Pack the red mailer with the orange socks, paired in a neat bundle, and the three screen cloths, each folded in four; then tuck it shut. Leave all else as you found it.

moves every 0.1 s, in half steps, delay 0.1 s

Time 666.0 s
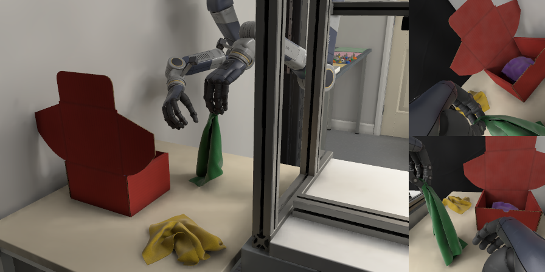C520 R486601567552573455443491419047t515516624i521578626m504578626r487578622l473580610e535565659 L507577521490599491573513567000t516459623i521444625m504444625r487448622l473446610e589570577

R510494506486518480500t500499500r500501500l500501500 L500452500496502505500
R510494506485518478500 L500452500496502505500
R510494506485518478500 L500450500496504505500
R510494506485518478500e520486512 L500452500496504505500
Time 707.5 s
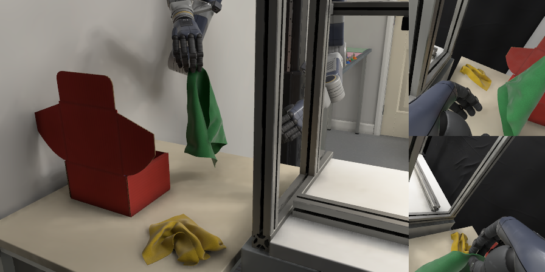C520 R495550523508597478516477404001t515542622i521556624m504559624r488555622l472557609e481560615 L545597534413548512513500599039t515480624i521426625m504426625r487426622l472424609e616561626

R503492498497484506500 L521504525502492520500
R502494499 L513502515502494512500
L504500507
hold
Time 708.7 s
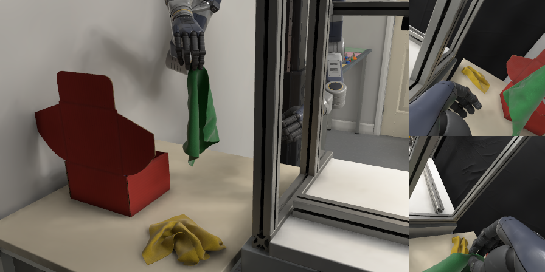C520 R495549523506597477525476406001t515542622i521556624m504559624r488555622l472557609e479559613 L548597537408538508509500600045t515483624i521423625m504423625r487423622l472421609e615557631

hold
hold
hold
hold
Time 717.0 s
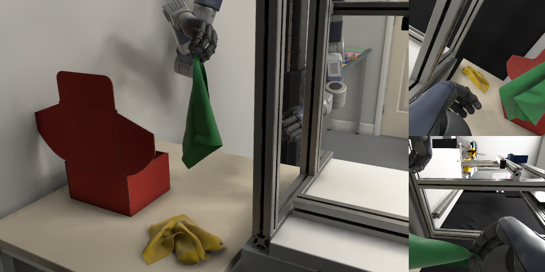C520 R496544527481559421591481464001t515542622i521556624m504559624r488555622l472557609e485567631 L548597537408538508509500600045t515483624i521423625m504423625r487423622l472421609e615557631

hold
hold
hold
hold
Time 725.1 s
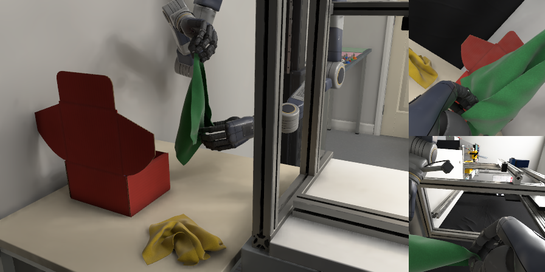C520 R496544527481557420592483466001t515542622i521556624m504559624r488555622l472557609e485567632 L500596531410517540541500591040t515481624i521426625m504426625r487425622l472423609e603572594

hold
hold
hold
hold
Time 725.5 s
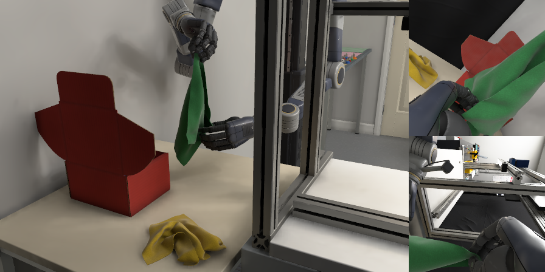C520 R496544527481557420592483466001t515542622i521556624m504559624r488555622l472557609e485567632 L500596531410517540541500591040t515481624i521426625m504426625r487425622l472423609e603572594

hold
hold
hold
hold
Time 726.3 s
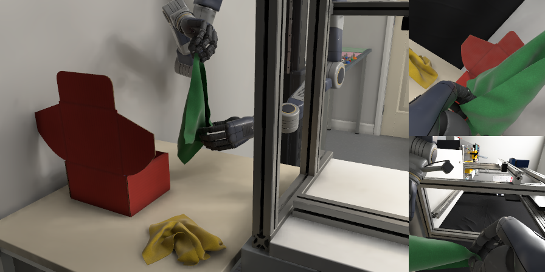C520 R496544527481557420592483466001t515542622i521556624m504559624r488555622l472557609e485567632 L500596531410517540541500591040t515481624i521426625m504426625r487425622l472423609e603572594

hold
hold
hold
hold
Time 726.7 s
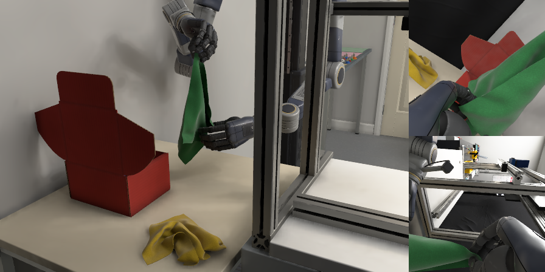C520 R496544527481557420592483466001t515542622i521556624m504559624r488555622l472557609e485567632 L500596531410517540541500591040t515481624i521426625m504426625r487425622l472423609e603572594

hold
hold
hold
hold
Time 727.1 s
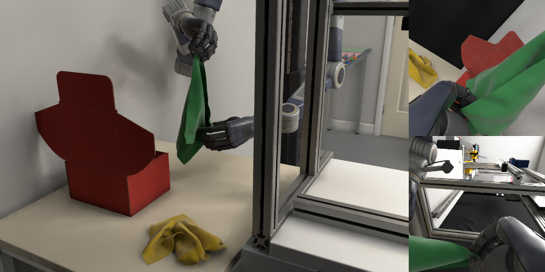C520 R496544527481557420592483466001t515542622i521556624m504559624r488555622l472557609e485567632 L500596531410517540541500591040t515481624i521426625m504426625r487425622l472423609e603572594

hold
hold
hold
hold
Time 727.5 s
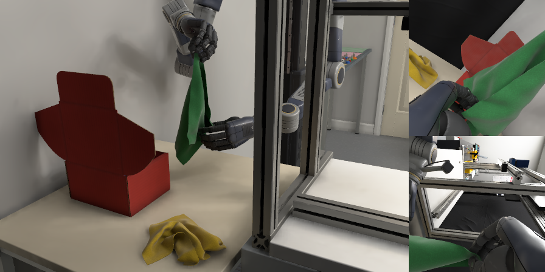C520 R496544527481557420592483466001t515542622i521556624m504559624r488555622l472557609e485567632 L500596531410517540541500591040t515481624i521426625m504426625r487425622l472423609e603572594

hold
hold
hold
hold
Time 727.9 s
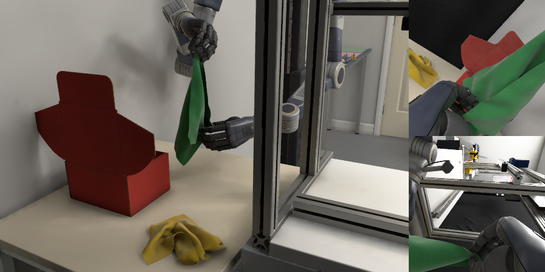C520 R496544527481557420592483466001t515542622i521556624m504559624r488555622l472557609e485567632 L500596531410517540541500591040t515481624i521426625m504426625r487425622l472423609e603572594

hold
hold
L500500500t500499500i500501500r500505500l500505500
L498500497t500494499i500503499m500502499r500506500l500506500
L499498494t500497500i500503500m500503500r500503500l500502500
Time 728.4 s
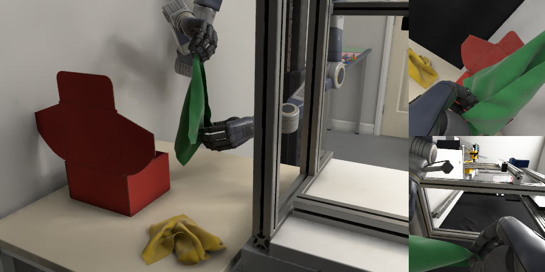C520 R496544527481557420592483466001t515542622i521556624m504559624r488555622l472557609e485567632 L500596531410517540541500591039t515480624i521426625m504426625r487428622l472426609e603572594

L500498496t500496500i500504500m500505500r500505500l500504500
L498498497t500497500i500503500
L498498497t500496500i500505500m500505500r500506500l501505500
L498498497t500496500i500504500m500505500l501504500
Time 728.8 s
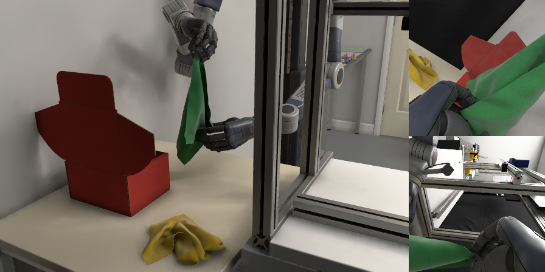C520 R496544527481557420592483466001t515542622i521556624m504559624r488555622l472557609e485567632 L499596529410517540541500591029t515475624i521431625m504431625r487433622l472431609e602572593

L500500496t500496500i500504500m500505500r500505500l500506500
L500500496t500496500i500504500m500505500
L498498497t500496500i500504500m500505500r500505500l500505500
L499498498t500496500i500504500m500505500l500504500
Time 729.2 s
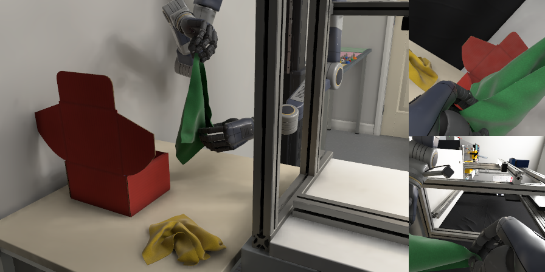C520 R496544527481557420592483466001t515542622i521556624m504559624r488555622l472557609e485567632 L499596528410517540541500591019t515471624i521436625m504437625r487439622l472437609e601572592

L499500498t500496500i500505500m500505500r500506500l500506500
L500500496t499496500i500505500m500505500r500506500l500506500
L500498496t499496500i500505500m500505500r500506500l500506500
L499498498t500496500i500505500m500505500r500506500l500506500
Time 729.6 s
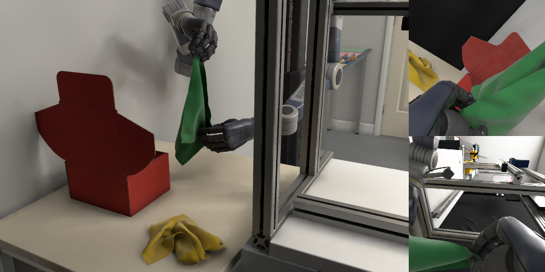C520 R496544527481557420592483466001t515542622i521556624m504559624r488555622l472557609e485567632 L498596527410517540541500591008t515466624i521442625m504443625r487446622l472444610e600572591

Lt500495500i500505500m500505500r500506500l500506500
Lt500495500i500505500m500505500
Lt500494500i500506500m500506500r500503499
Lt500493500i500506499m500506500
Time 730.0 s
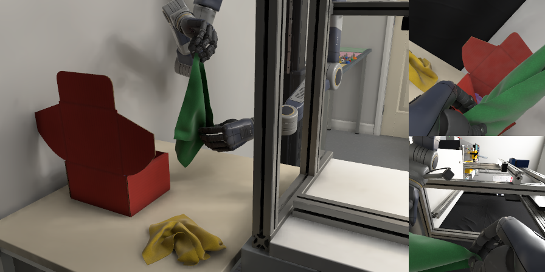C520 R496544527481557420592483466001t515542622i521556624m504559624r488555622l472557609e485567632 L498596527410517540541500591001t515463625i521446626m504448626r487452622l472450610e600572591

Lm500503499
Lt501490497i499506498m500504497
Lt501484495i499509497m500506497
Lt501485495
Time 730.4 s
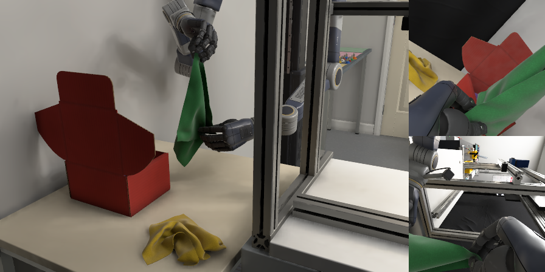C520 R496544527481557420592483466001t515542622i521556624m504559624r488555622l472557609e485567632 L498596527410517540541500591000t515462626i522448626m504449626r487453621l472451610e600572591

hold
hold
Li498508497
Lm501505497
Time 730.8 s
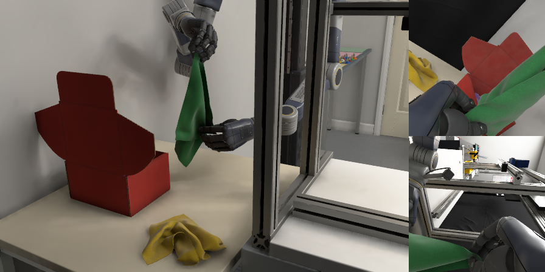C520 R496544527481557420592483466001t515542622i521556624m504559624r488555622l472557609e485567632 L498596527410517540541500591000t515462626i522449626m503451627r487453621l472451610e600572591

hold
hold
hold
hold
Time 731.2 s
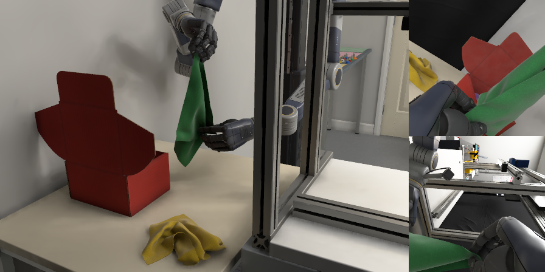C520 R496544527481557420592483466001t515542622i521556624m504559624r488555622l472557609e485567632 L498596527410517540541500591000t515462626i522448626m503451626r487453621l472451610e600572591

hold
hold
hold
R500498504501504497500 L505494502499498498500
R498498508503508496500 L510492501498496497500
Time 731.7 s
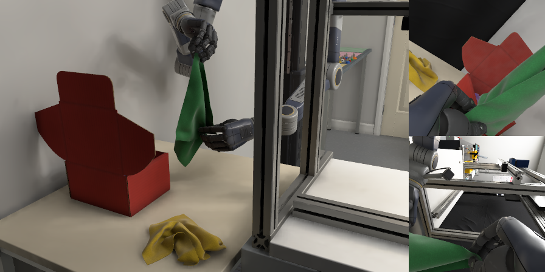C520 R496544527481557420592483465001t515542622i521556624m504559624r488555622l472557609e485567632 L498596527410517540541500591000t515462626i522448626m503451626r487453621l472451610e600572591

R497496511503510496500 L514490501498496497500
R495496512504510495500 L514490501498496497500
R495496512503512494500 L514490501498496497500
R495496512503512494500 L514490501498496497500
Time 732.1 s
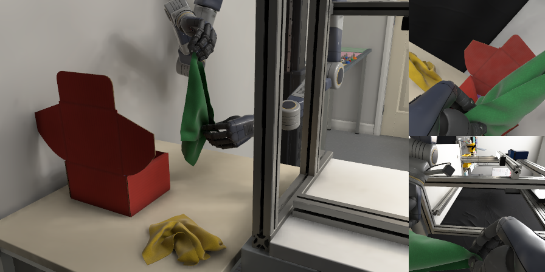C520 R495544529477560423589480458001t515542622i521556624m504559624r488555622l472557609e486568633 L501594526409521537538500593000t515462626i522448626m503451626r487453621l472451610e602572593

R496496514504512495500 L516490500500494496500
R496496514506514494500 L518488499498494497500
R493496513505516493500 L519486501498494497500
R493496513505516493500 L519486501500494496500
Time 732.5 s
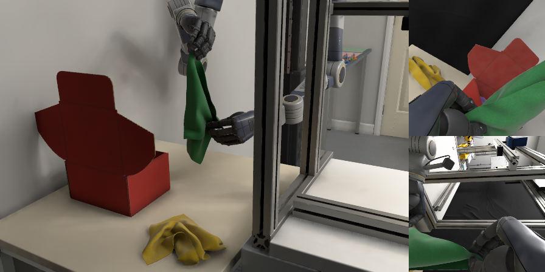C520 R493543531472564428583478449001t515542622i521556624m504559624r488555622l472557609e488568633 L504592526409524533534500594000t515462626i522448626m503451626r487453621l472451610e605571596

R494498515505516493500 L516486500499494494500
R494498515505516493500 L519486501497494495500
R494500515505518493500 L519484501497494495500
R494498515505518493500 L519484501497494495500
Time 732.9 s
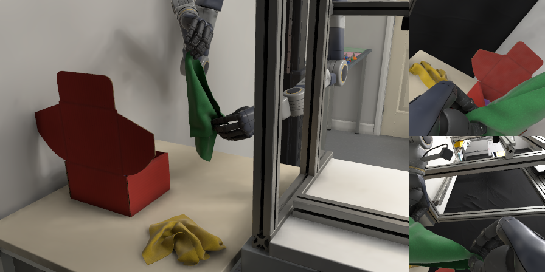C520 R491543534468568434574475438001t515542622i521556624m504559624r488555622l472557609e490569634 L508589526408528528529499596000t515462626i522448626m503451626r487453621l472451610e607571599

R494500515505518493500 L519482501495496491500
R494502517507518492500 L519482501492500486500
R495504516507518492500 L519482501490504483500
R494504515507520492500 L518480499487506482500
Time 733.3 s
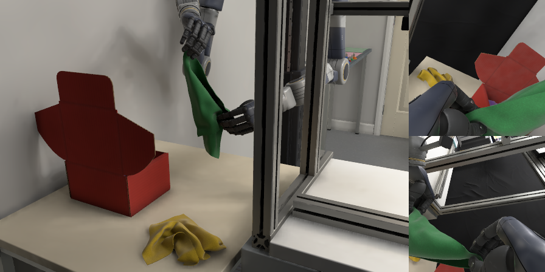C520 R490544538464573442563474427001t515542622i521556624m504559624r488555622l472557609e492569635 L512586525411537525528501596000t515462626i522448626m503451626r487453621l472451610e609570602

R494506515507520492500 L516480500486506480500
R494506515506520490500 L516480500488506479500
R495508516506520490500 L517480502488506479500
R497510515505520493500 L517480502485508478500
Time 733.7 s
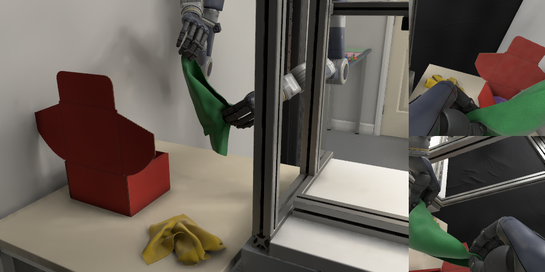C520 R488546541461578451550473417001t515542622i521556624m504559624r488555622l472557609e493570635 L516583525419552525532505594000t515462626i522448626m503451626r487453621l472451610e609570602

R496512514507518492500 L515480503485508478500
R496512514507518492500 L513480502488506479500
R496512514507520492500 L513482502488506479500
R498514513507520492500 L514482504487506477500
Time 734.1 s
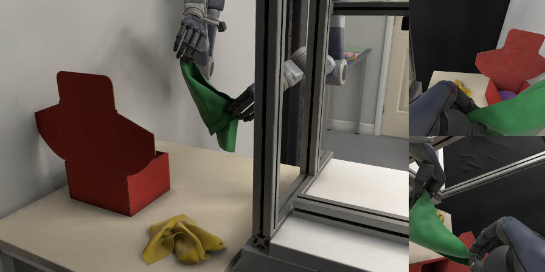C520 R487549544460583461535475410001t515542622i521556624m504559624r488555622l472557609e495570635 L520579525429567523538509592000t515462626i522448626m503451626r487453621l472451610e608571600

R498516513506520490500 L514482504487506477500
R499516514506520490500 L512482505488508479500
R500516512505518493500 L510482506486508480500
R500518512505518493500 L510484506486506480500
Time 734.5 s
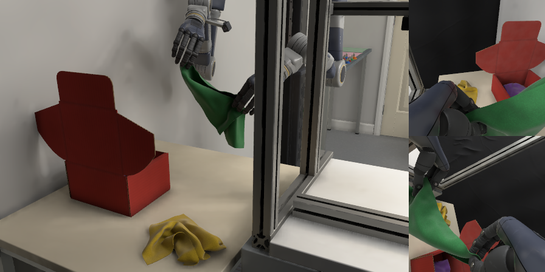C520 R486552547461587471520477405001t515542622i521556624m504559624r488555622l472557609e497571636 L523576525443580519544510589000t515462626i522448626m503451626r487453621l472451610e605571597

R500518512507518492500 L507486505489506481500
R500518512507518492500 L507486505489506481500
R499518510505518493500 L507486505489506481500
R500520509505518493500 L507486505489506481500
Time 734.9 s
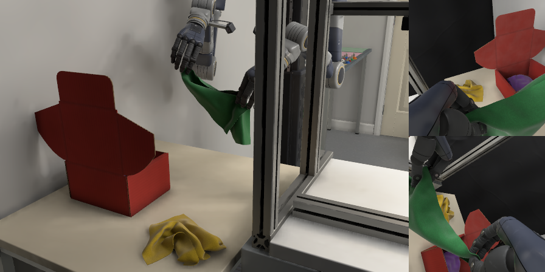C520 R486557549463591480505481402001t515542622i521556624m504559624r488555622l472557609e498571636 L525574526456589514549511586000t515462626i522448626m503451626r487453621l472451610e603572594

R502518508505516493500 L507486508490506483500
R503516510505516493500 L507488508490506483500
R502516508505514493500 L506488506490506483500
R502518508506514494500 L504488507491506484500
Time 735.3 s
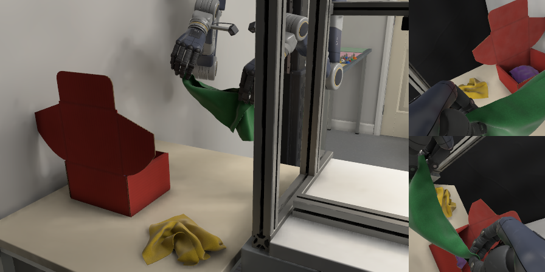C520 R486561551467594488492485402001t515542622i521556624m504559624r488555622l472557609e499571637 L527571527469595508555511583000t515462626i522448626m503451626r487453621l472451610e600572591

R502518508504514495500 L504490507491506484500
R502516508503512494500 L503492505490504487500
R504514507503512494500 L503492505491504489500
R503512505504512495500 L504490507493504488500
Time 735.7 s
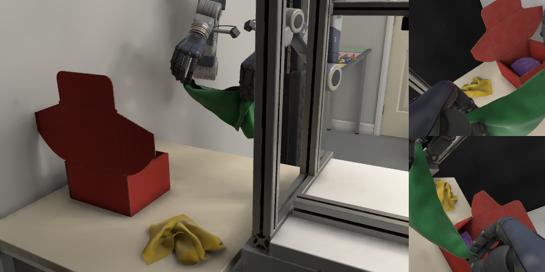C520 R487565552470595494481488402001t515542622i521556624m504559624r488555622l472557609e500571637 L528570527480598503558510580000t515462626i522448626m503451626r487453621l472451610e598572588

R501512506503510496500 L504492507493504488500
R500510504503508496500 L503494505494502490500
R500506504 L504496503
hold
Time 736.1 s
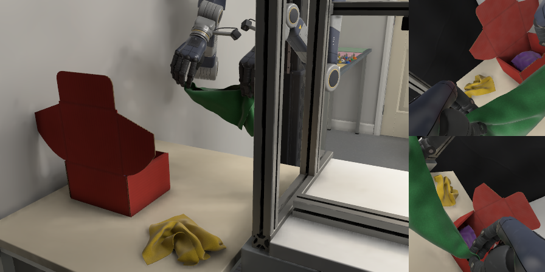C520 R487567553473596499474491404001t515542622i521556624m504559624r488555622l472557609e500571637 L529568528488599499561509579000t515462626i522448626m503451626r487453621l472451610e596572586

hold
hold
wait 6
R495500491508500498500 L495498491506500494500
R489498481516500496500e448486444 L486498480512500489500
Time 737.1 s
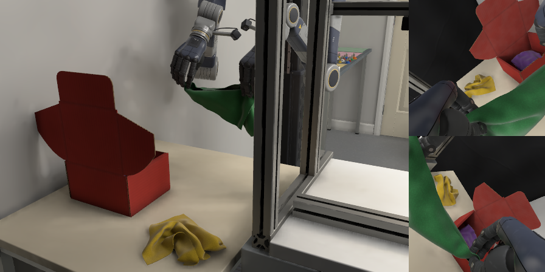C520 R487568553473596499474491404001t515542622i521556624m504559624r488555622l472557609e500571637 L529568528488599499561509579000t515462626i522448626m503451626r487453621l472451610e596572586

R485498474519502494500 L484498475515500487500
R484498475519502494500 L485498474516502488500
R487496477518500495500 L489496476515502489500
R488494479518500495500 L490496478515500489500e454480464
